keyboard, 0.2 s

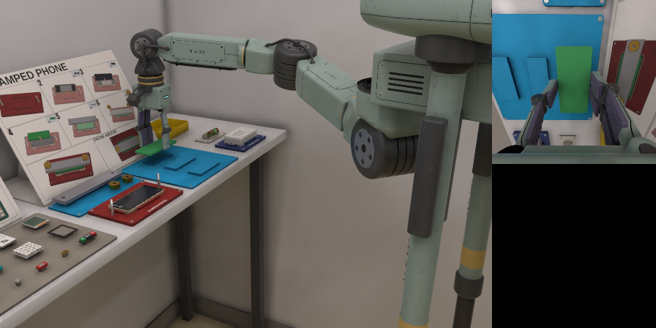R -239 451 1301, 0 100 0, -88 0 48, 49. Base. Camera 1332, -1 37 93, 100 2 0

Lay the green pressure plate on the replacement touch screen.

> a1 r16 s32 x8
